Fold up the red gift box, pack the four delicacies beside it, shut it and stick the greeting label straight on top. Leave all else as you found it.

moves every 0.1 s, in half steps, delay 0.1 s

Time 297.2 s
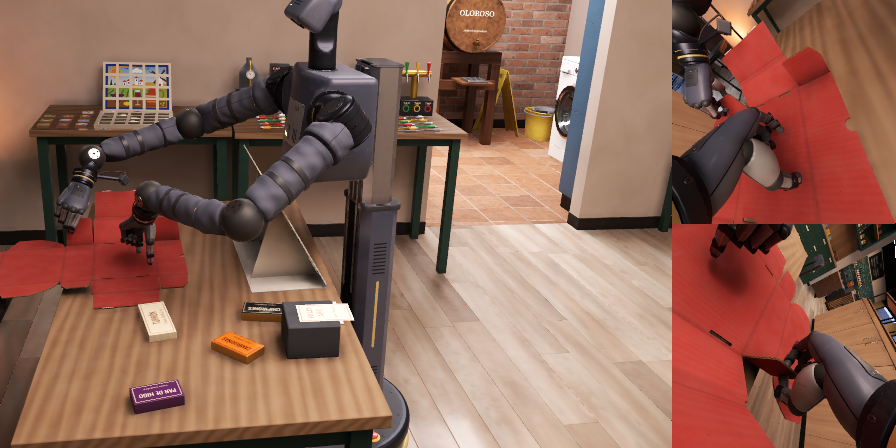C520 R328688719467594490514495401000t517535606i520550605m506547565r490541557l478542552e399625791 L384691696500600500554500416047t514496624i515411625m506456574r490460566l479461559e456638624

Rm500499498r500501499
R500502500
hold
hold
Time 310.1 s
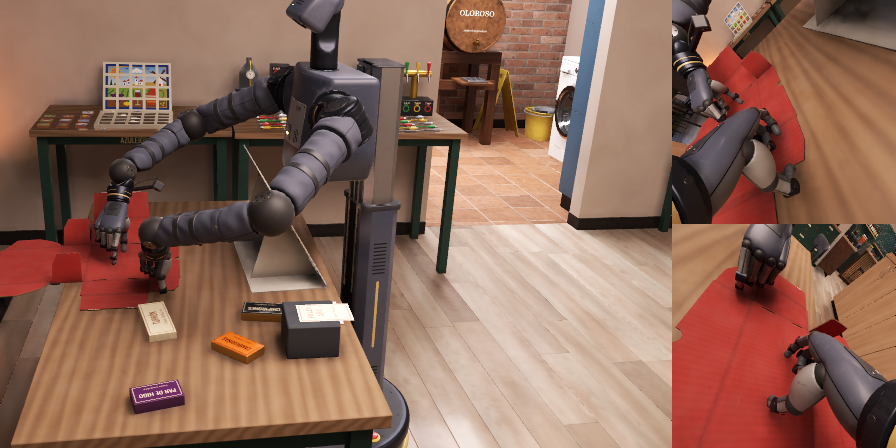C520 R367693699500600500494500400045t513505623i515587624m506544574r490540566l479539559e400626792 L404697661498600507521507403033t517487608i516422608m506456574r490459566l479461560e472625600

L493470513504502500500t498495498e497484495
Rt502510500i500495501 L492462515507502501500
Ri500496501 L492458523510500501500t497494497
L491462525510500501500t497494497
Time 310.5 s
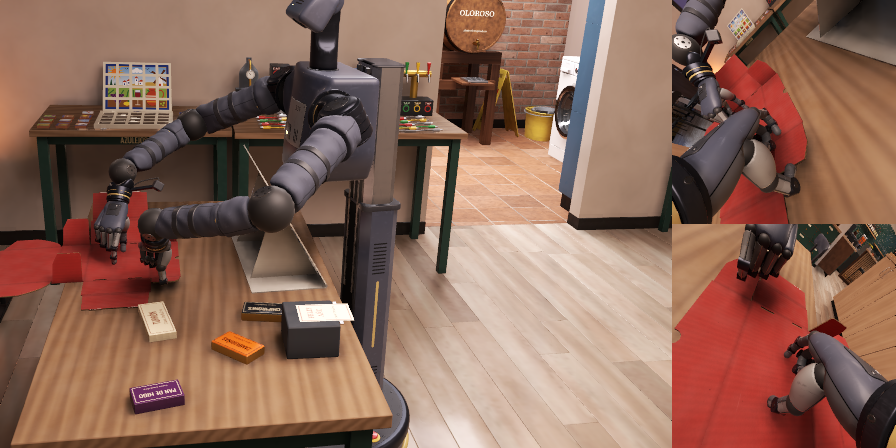C520 R367693699499600500494500400045t513506623i515587624m506544574r490540566l479539559e400626792 L404689663497599510521511403032t517486608i516422608m506456574r490459566l479461560e472622599

Ri501497501 L494476506503502501500t497493497
L499494478496500497500t497494497
Ri501497500 L501522461494500497500t499498499
Ri500497500 L501544461t501503501
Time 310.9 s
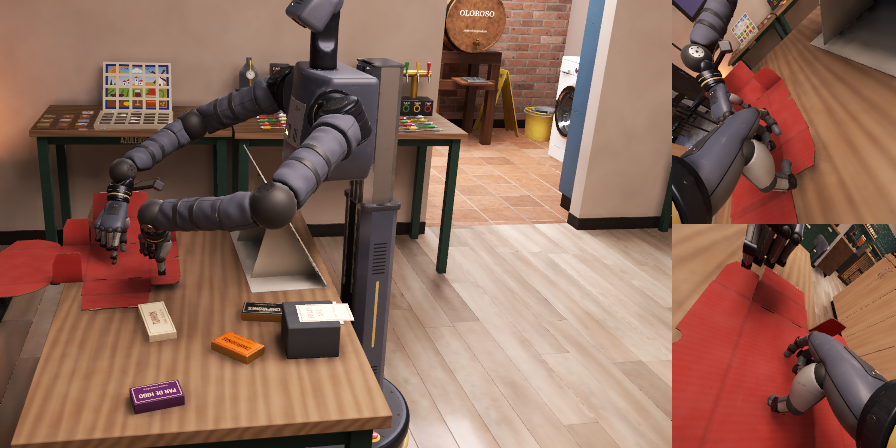C520 R367693699500600499494499400044t513507623i515588624m506544574r490540566l479539559e400626792 L404687660498600509521509403025t514479605i516422608m506456574r490459566l479461560e474620597

L500552475t502504502
R504532503 L499548489t501504501e499514507
L497532504
Ri500498500 L494514514503500501500t500501500
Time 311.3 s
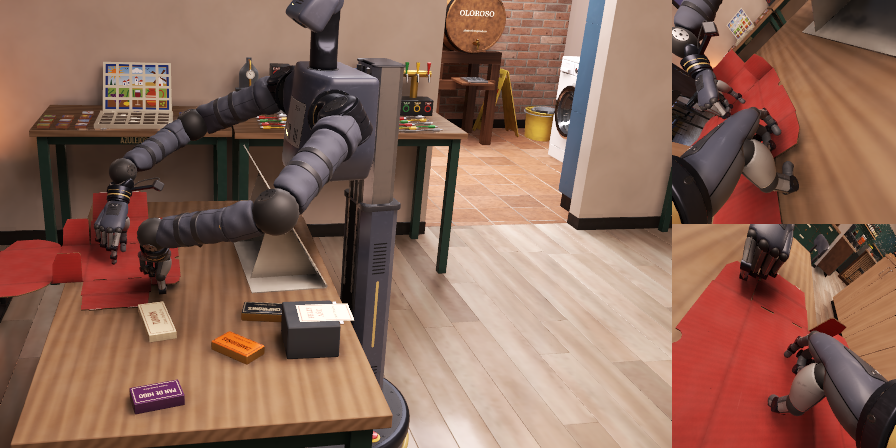C520 R367693699500600500494500400044t513507623i515588624m506544574r490540566l479539559e400626792 L404696657498600509520509403030t516484607i516422608m506456574r490459566l479461560e474624599

L491506525
R503532505 L487500534505500502500i500500499
L488490532513500502500
Ri500499501 L491480521520500503500
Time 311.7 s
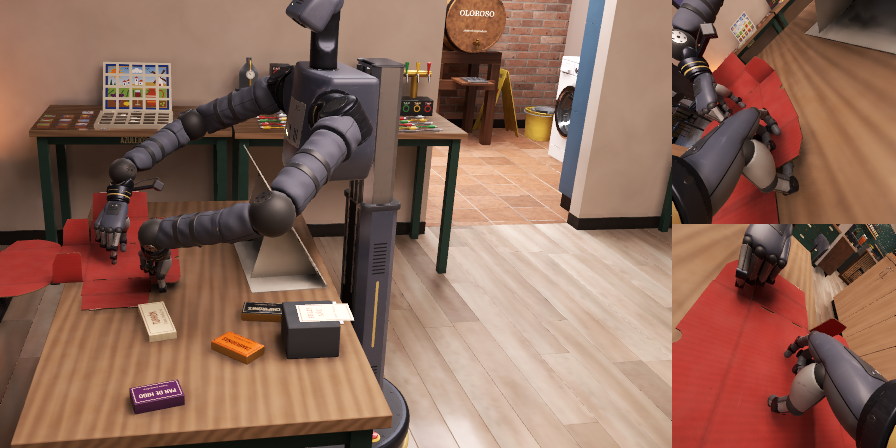C520 R367693699500600500494500400044t513507623i515588624m506544574r490540566l479539559e400626792 L403695664496599514520515403030t516484607i516422607m506456574r490459566l479461560e473626601

L493472517522500504500
Ri500499501 L493464520522500504500
L490464528522500504500
L488466532522500504500
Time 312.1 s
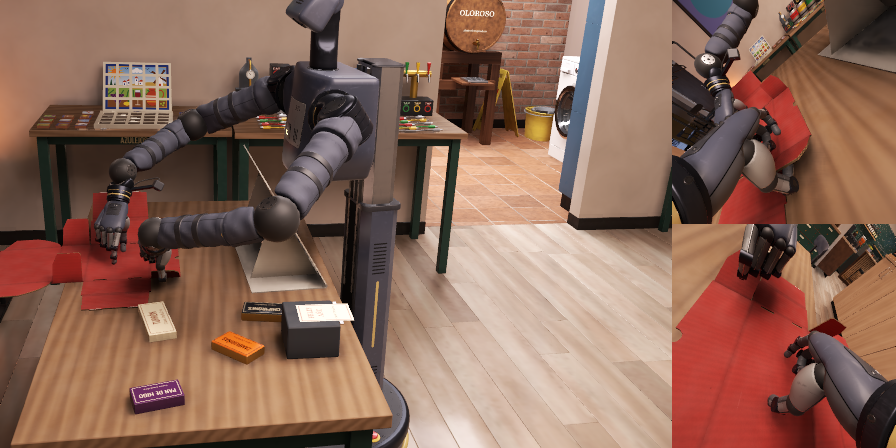C520 R367693699499600499494499400044t513507623i515588624m506544574r490540566l479539559e400626792 L402688669493595531520532407030t516484607i516422607m506456574r490459566l479461560e475629601

Ri501500500 L488472536520500503500
Ri500501500 L488478541515500503500e490506507
Rt502508500 L486488546510500501500
L485498549
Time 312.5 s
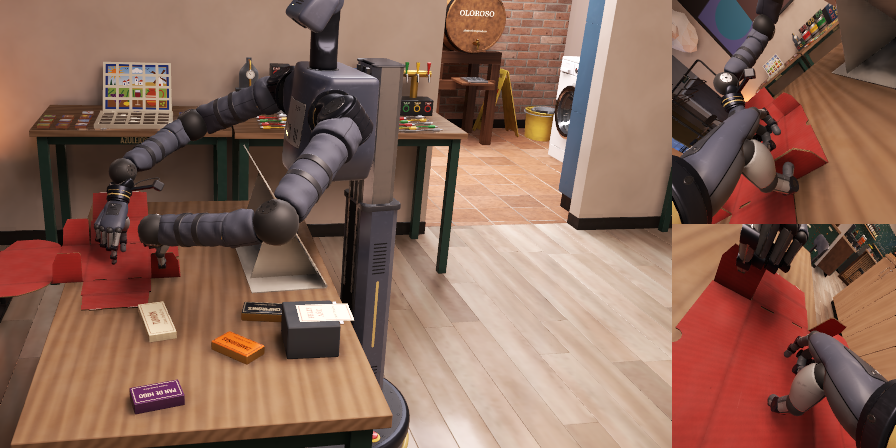C520 R367693699500600500494500400044t513507623i515588624m506544574r490540566l479539559e400626792 L400682679491590542519543411030t516484607i516422607m506456574r490459566l479461560e473631603

L486516546499500498500
L486532542495500498500
Rt502507501 L488542533486500496500
L489546522480500497500
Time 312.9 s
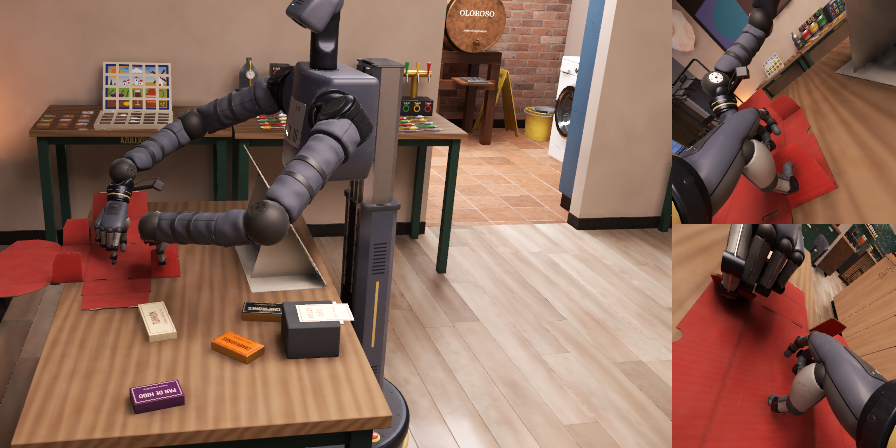C520 R367693699500600500494500400044t513507623i515589624m506544574r490540566l479539559e400626792 L398687688492593537519538409030t516484607i516422607m506456574r490459566l479461560e468633608

Ri500501500 L493542513480500497500
L495534507485500497500
L494520501
Le496494500
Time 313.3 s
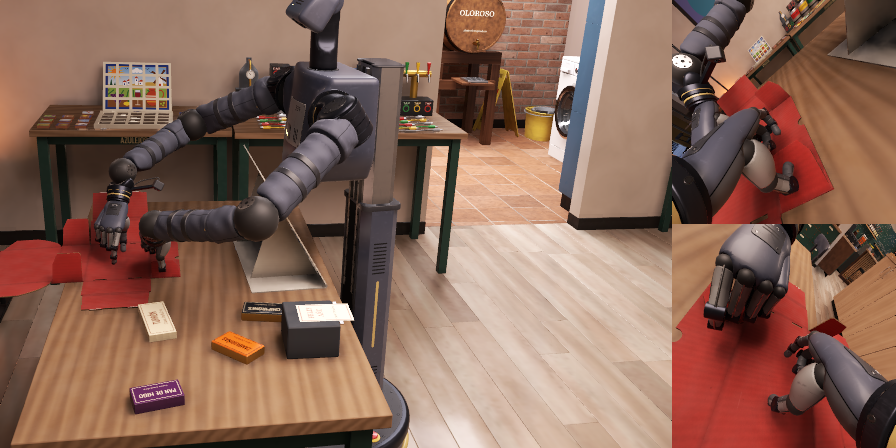C520 R367693699500600500494500400044t513507623i515589624m506544574r490540566l479539559e400626792 L397694690494596527519527406030t516484607i516422607m506456574r490459566l479461560e463632611

hold
hold
Ri500502500
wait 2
Lt500501500
hold
Ri499502501
hold
Lt500502501
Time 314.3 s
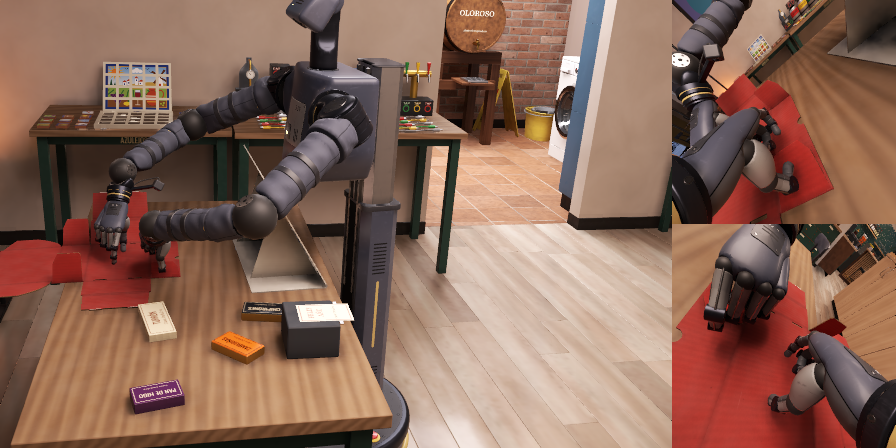C520 R367693699500600500494500400044t513507623i515589624m506544574r490540566l479539559e400626792 L397694690494596527520527406030t516484607i516422607m506456574r490459566l479461560e463631610

Ri500503500
hold
R502530504t502503498i500499495 L497502495502500499500t499506505i499495507
R502516504t503505492i501489483 L501480481509500500500t499513514i499488518
R503498501t503509484i501488484 L504456466514500501500t498522516i499480517
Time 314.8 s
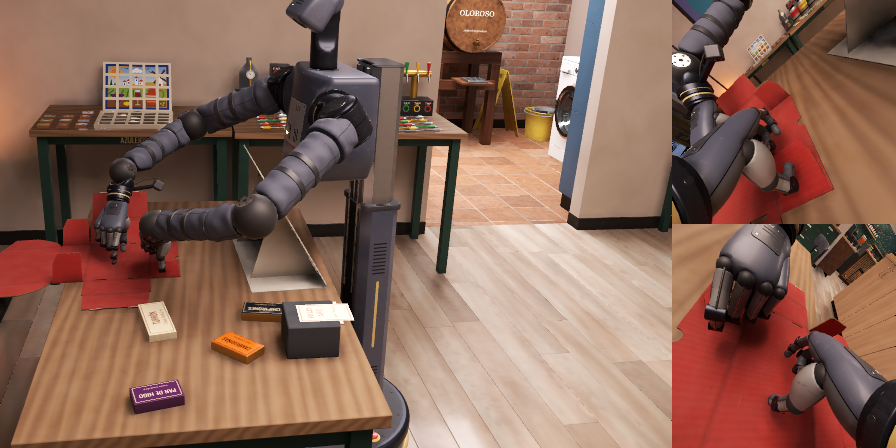C520 R367693700500600501494501400043t513508622i515588622m506544574r490540566l479539559e400626792 L398693689494596527520528406034t516486610i515419612m506456574r490459566l479461560e464631609

R504488498i501490489 L508448452513500502500t497527508i500483508
R501484502t501508491i501491497 L512454446505500502500t497518501i501489500
R504486507498498501500t501509497i501494500 L507466446494500501500t501508499i501494498
R507484512497494504500t501505499i501495500 L492478452484500500500t502501500
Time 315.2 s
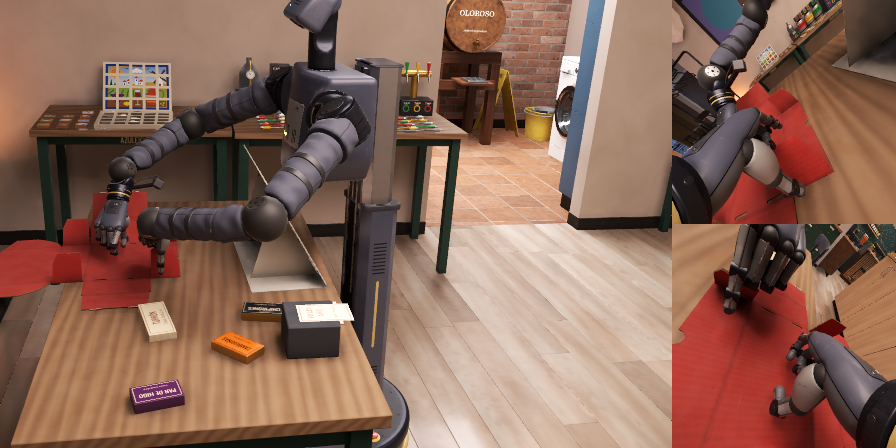C520 R368692700500600500494500400024t516519607i517572608m506544574r490540566l479539559e400625794 L399683679492594533519534408070t513513622i515400626m506456574r490459566l479461560e471627602

R516468530498488508500i501496500e502476542 L462488475480500501500t502499501e469464501
R529448550498484513500 L436496500480500504500
R542434566498482513500t500501500 L424500527479496500500
R551432574498482513500t501504500 L423506546481492494500
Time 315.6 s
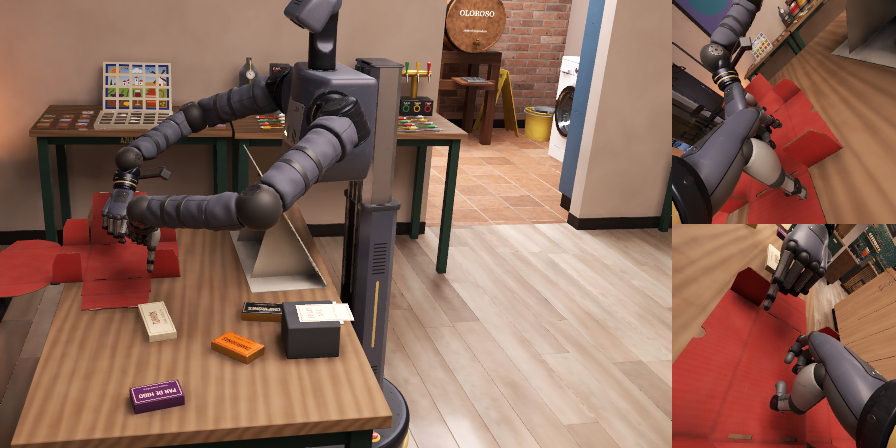C520 R372683708493600498504499400018t517523607i518567608m506544574r490540566l479539559e402619807 L389681675491598519519520404071t515513623i515398625m506456574r490459566l479461560e460621606

R561448579497486511500 L426514560481486490500
R568470579496490509500t500502499i500497499 L429524570482482487500e416484588
R571496573496492505500t500506498i501492497m500500497r500500497l500500498 L431536578481478490500e421488602
R565514562495492503500t500500499i500498499m499500500r499500500l500499500 L436542580482478492500e434496610
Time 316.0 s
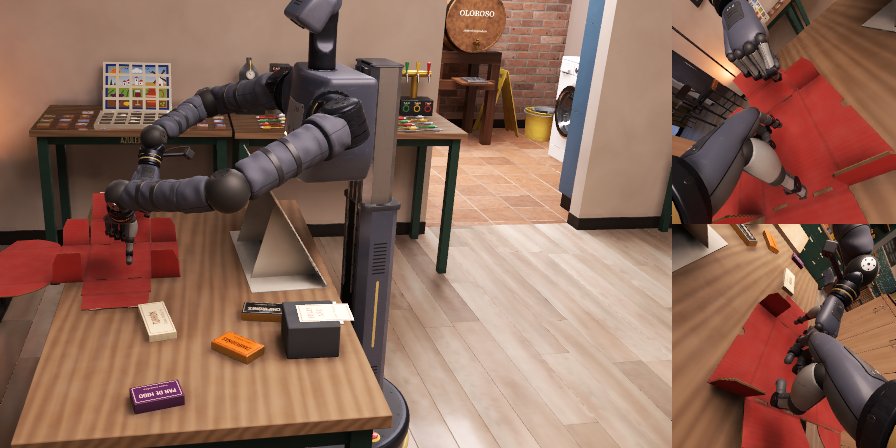C520 R385673724484599494514496401013t517526606i518566607m506544574r490540566l479539559e413612827 L373685688498600505531505405070t515512623i515398625m506456574r490459566l479461560e442618626

R542516536t500500501i499503501m500500501r500500501l500500501 L462528552489486497500
R516508512l500500501 L487510518496496500500
L498504496
hold
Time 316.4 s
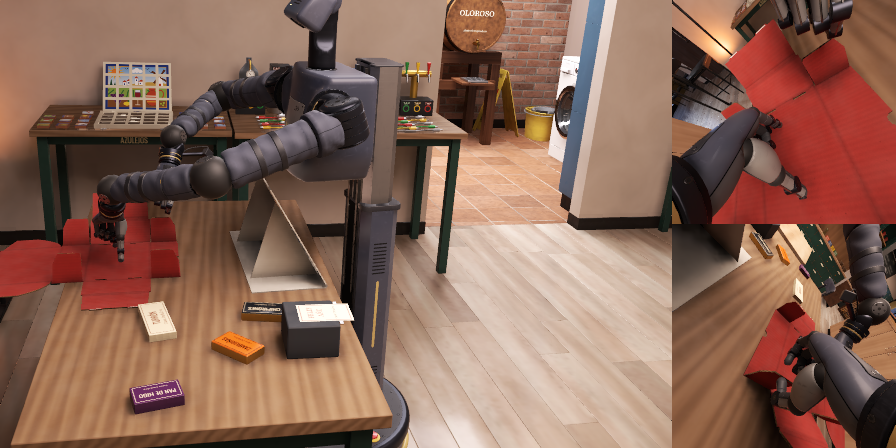C520 R393675731484598492517494402013t517527607i517566608m506544574r490540566l479539560e418610831 L367690697501600497538497408070t515512623i515398625m506456574r490459566l479461560e437618636

hold
hold
R499500503 L502500504
R498500501 L505498502
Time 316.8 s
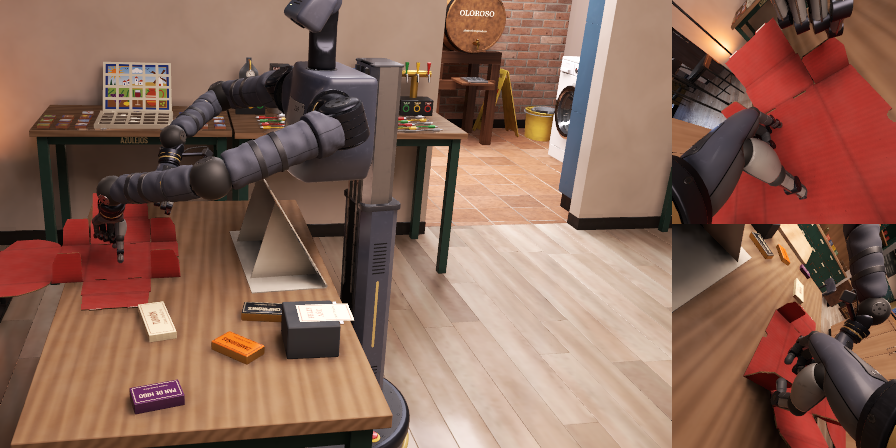C520 R393675731484598492517495402013t517527607i517567608m506544575r490540566l479539560e418610831 L367690696501600497538497408070t515512623i515398625m506456574r490459566l479461560e438618635

R498500501
L501500502
hold
L501500502
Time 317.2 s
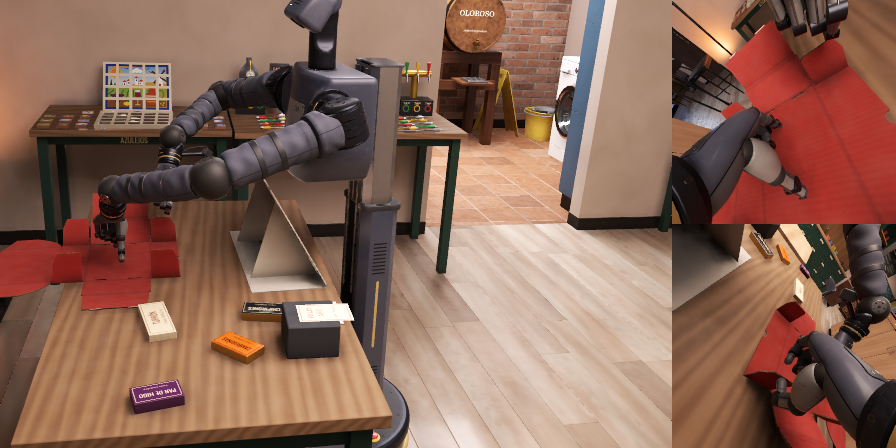C520 R392675731484598492517495402013t517527607i517567608m506544575r490540566l479539560e418610831 L367690697501600497538497408070t515512623i515398625m506456574r490459566l479461560e438618635

R500502500t500504500i500497500
R500512500t500505500i500495500 L500510500
R501526502i501495500 L500522500
R501532502i501495500 L500528500
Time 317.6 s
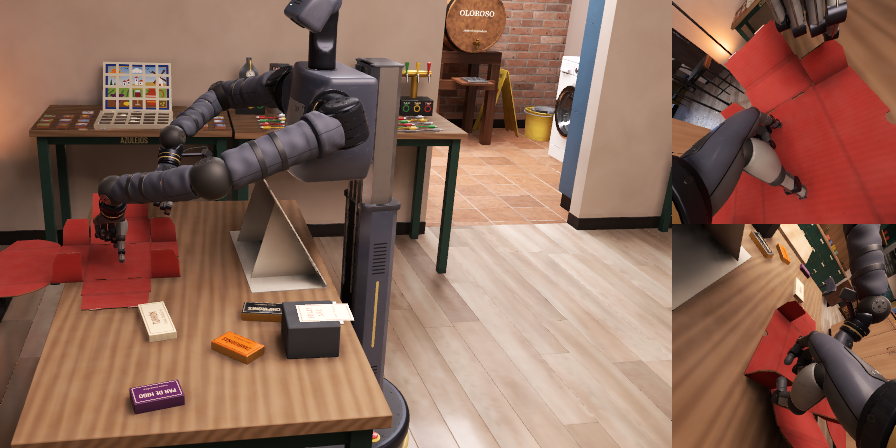C520 R392677731484598492516495402008t517531607i518564608m506544575r490540566l479539560e418611831 L367691697501600497538497408070t515512623i515398625m506456574r490459566l479461560e438620636

R499532503i501495500 L500528500
R499532503t500501500i500495500 L502530499
R498530501t500502500i500495500 L502540499i499495498
R495522503t500503500i500495500 L502540499i499494498
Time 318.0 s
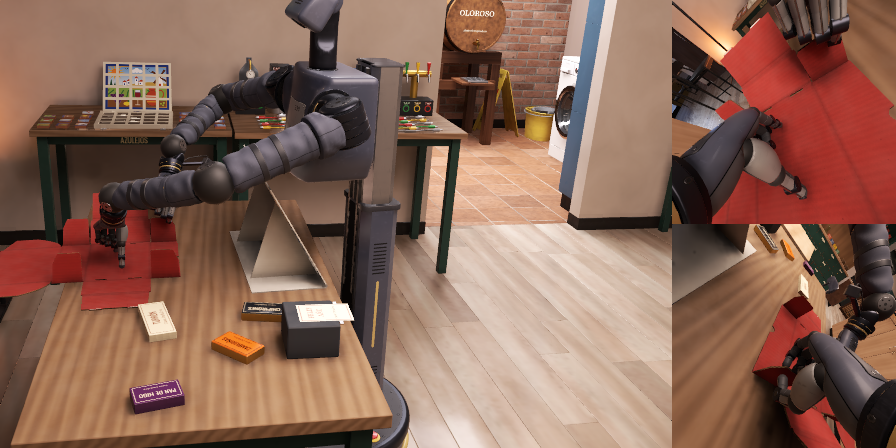C520 R393684732484598492517495402003t517533607i518558608m506544574r490540566l479539560e418614830 L367694697499600500539500408071t515513623i515398625m506456574r490459566l479461560e439623637

Rt500504500i501495500
Ri501495500 L501540497i500493497
Rt500503500i500500499 L501540497493498495500i501493498
Rt500503499i500501499 Lt502497501
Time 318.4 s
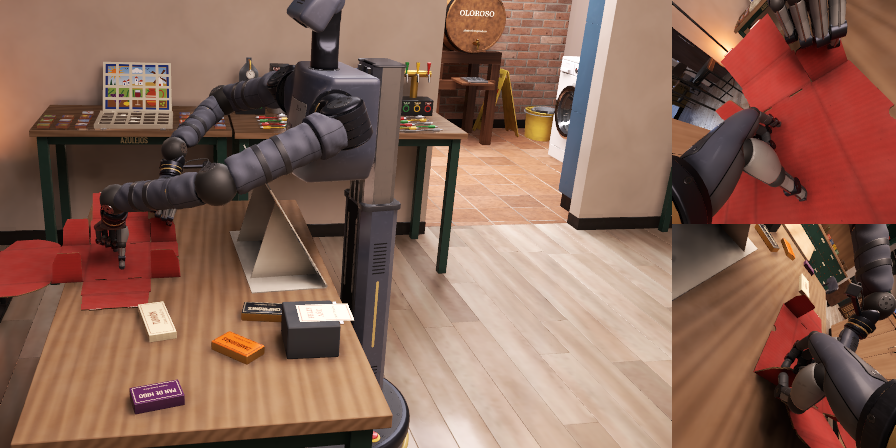C520 R393684732483598491517494402000t517537607i519553609m507543571r490540566l479539560e418614830 L367694697499600500539500408074t514514622i514395624m506456574r490459566l479461560e439623637

Rt500504499 L501538497i501495498
Rt500505500 Lt502497501
Rt501504498i501496498m500500503r500500499
Rt501508494i501491495m499500500r500500497l500500497 Lt502496502i501500500
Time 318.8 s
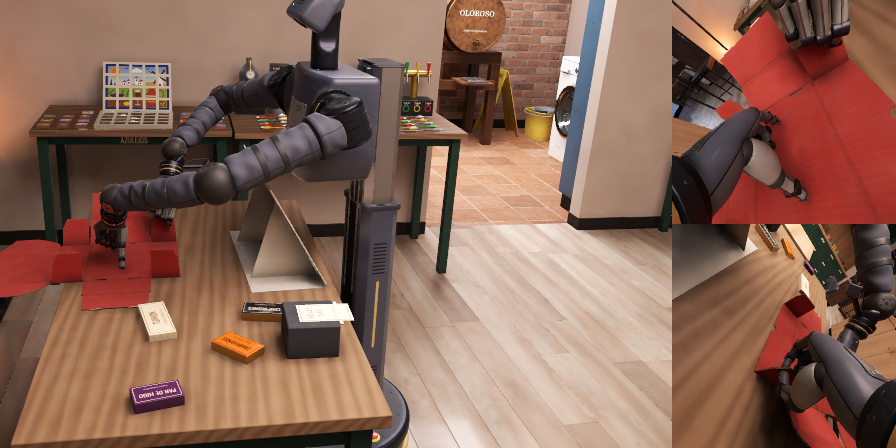C520 R393684732483598491517494402000t517540607i519555608m507543571r490540566l479539560e418614830 L367694697499600499539500408076t515514622i515391622m506456574r490459566l479461560e438623637

R494512501t502512491i502487492m500500497 Lt502495502
R485500497502498495500r500500497l501500497 Li501501501
R472488495501496490500t502514492m500500497r500500497l501501497 Lt502494502i501502501
R458478489501496490500m500500497
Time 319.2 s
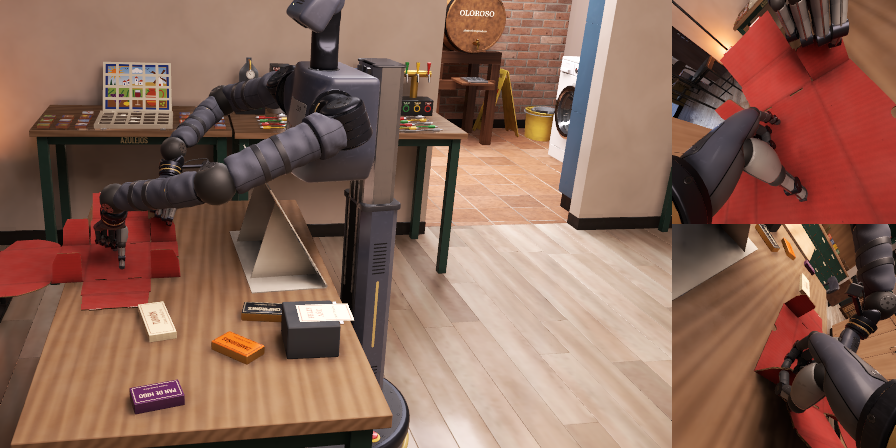C520 R392684732486599492518495402000t518539606i520553607m506544568r490540563l479539556e417614829 L367694697499600499539500408076t515514622i515391622m506456574r490459566l479461560e438623637

R449476485503498489500m500500497r500500497l500500498 Li501503501
R440482482503498489500m500500497r500500497l500500498 Lt502493502i501504501
R435490481501496488500e467502461
R436500482501496488500m500501498r499501497l500501498 Li501505502
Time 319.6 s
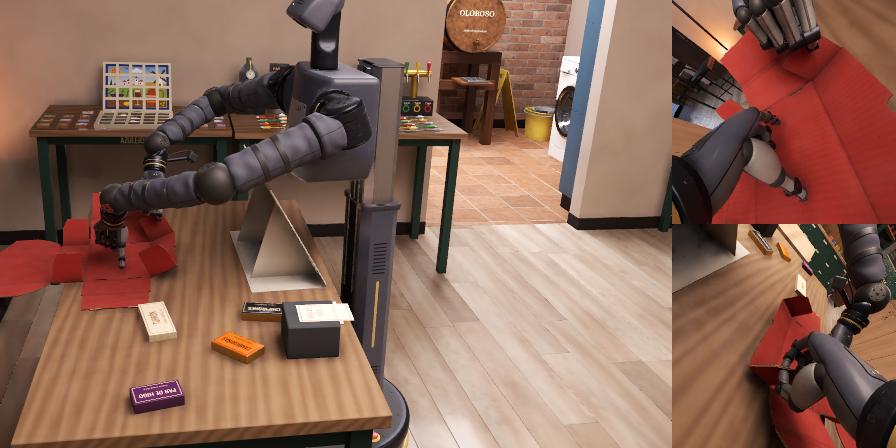C520 R383680729494600494519495402000t518540606i520554608m506544565r491540559l479540553e411615822 L367694697499600499539500408076t515514622i515391622m506456574r490459566l479461560e438623638

R435508485501496490500 Lt502492502i501506502
R441518487503496489500 Lt502491503i501508503
R444526489501498490500r500501499l500501499 Li501510503
R454534491501498490500 Li501512504
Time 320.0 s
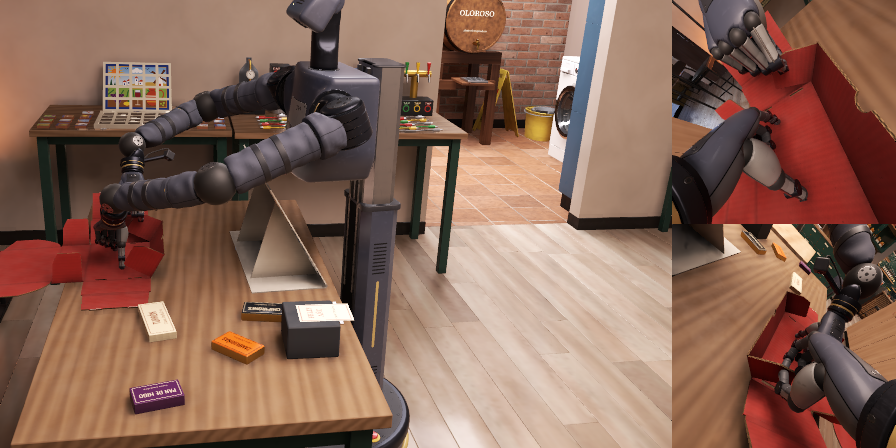C520 R372682726503600495522495403000t518540606i520554608m506545563r490541557l479541552e405618812 L367694697499600499539500408076t515514622i515391622m506456574r490459566l479461560e438623638

R464538492502498492500 Lt502490503i501514504
R478530496502498495500t501513492r500502499 Li501516505
Lt502489503i501517504
Li501516504
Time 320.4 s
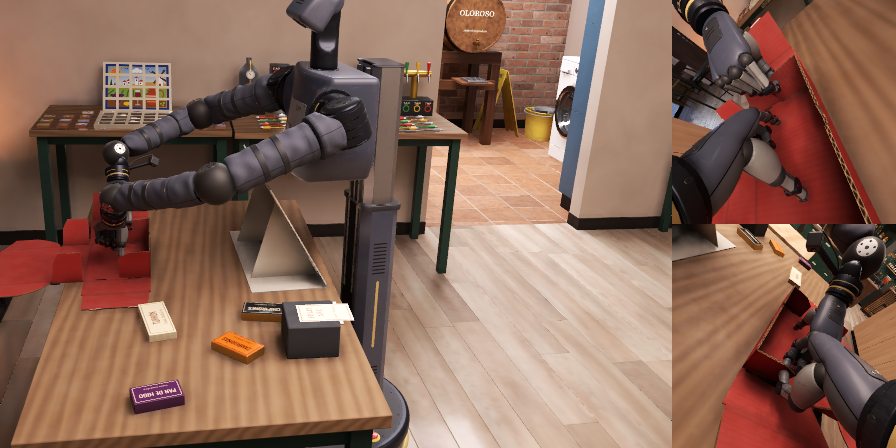C520 R367687724507600496523494403000t518540606i520554607m506545563r490543556l478542551e403621807 L367694698499600500539500408076t515515622i515393623m506456574r490459566l479461560e438623638

Lt502488503i501516504
Lt502487504
Lt502486504
hold
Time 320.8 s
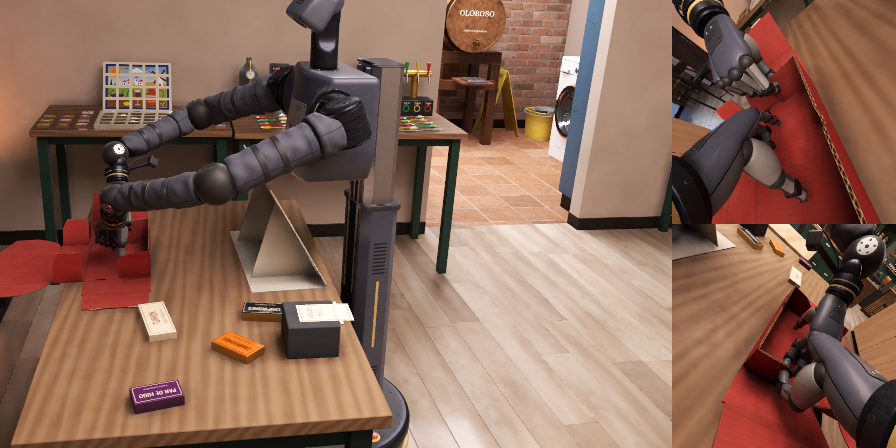C520 R367687725507600496523494403000t518540606i520554607m506545563r490543556l478542551e403621807 L367694698499600500539500408076t515515622i515393623m506456574r490459566l479461560e438623638

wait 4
Lt502487503
Lt502488503
hold
Lt502489503
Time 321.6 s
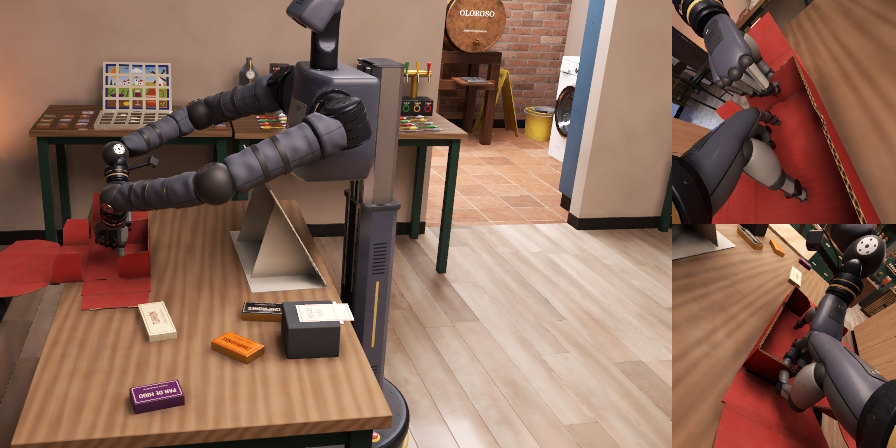C520 R367687725507600496523494403000t518540606i520554607m506545563r490543556l478542551e403621807 L367694698499600500539500408076t515515622i515392623m506456574r490459566l479461560e439623638

Lt502490503
Lt502491502
Rt501510494i501490494 Lt502492502
Rt500504498i500496498
R496506500t500499500i500501500
R496502500t500498500i500502500
R496496500t500496500i500504500
R494478501t500495500i500504500 Lt501493501
R493462499t500490500i499511500m500499504r500499502l501498502
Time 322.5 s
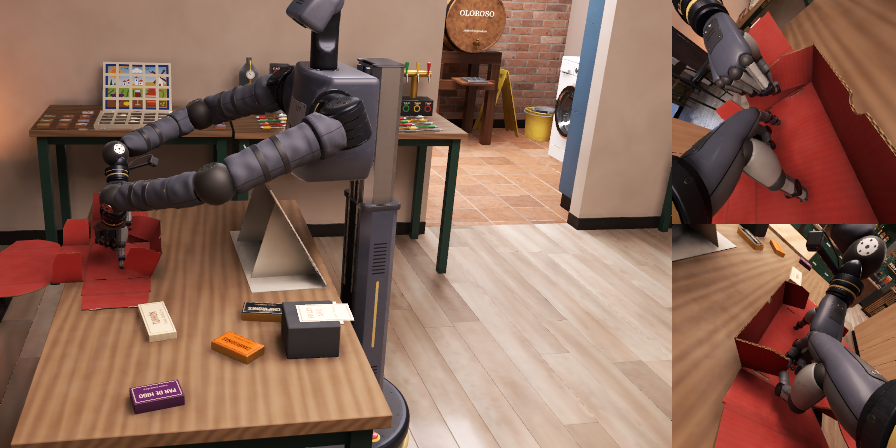C520 R367685725507600496523494403000t518537606i520556607m506545563r490543556l478542551e403620807 L367694698499600500539500408076t515515622i515392623m506456574r490459566l479461560e438623637

R484454500499502503500m500498507r500498506l500498505e493474508
R470456496499504507500i498507500m500498507r500498504l500499504e492470507
R443470492498508517500m500500506r500497504l500499503
R416490488498512526500m500501504r500498504l500500502 Lt501493502
